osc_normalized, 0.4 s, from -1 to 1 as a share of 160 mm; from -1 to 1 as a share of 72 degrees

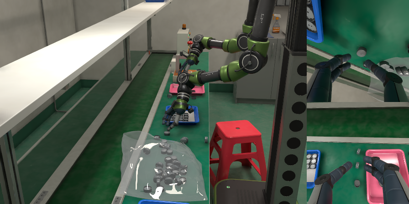R 467 -352 152, 52 7 -85, 14 -99 0, 26, tips 0 -22 145, 12 21 147, -12 21 147. L 488 173 49, 49 9 -87, -41 90 -14, 32, tips 0 25 146, 12 -24 147, -12 -24 147. Base. Camera 304 1668 749, 16 -92 -36, -99 -16 -2

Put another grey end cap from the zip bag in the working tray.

[0.003, 0.001, -0.001, 0.000, 0.000, 0.000, 0.58, 0.000, 0.000, 0.000, 0.000, 0.000, 0.000, 0.000, 0.000, 0.000, 0.005, 0.019, -0.127, 0.007, -0.049, 0.003, 0.50, 0.000, -0.013, -0.001, 0.000, 0.016, 0.000, 0.000, 0.017, 0.000, 0.000, 0.000, 0.000]
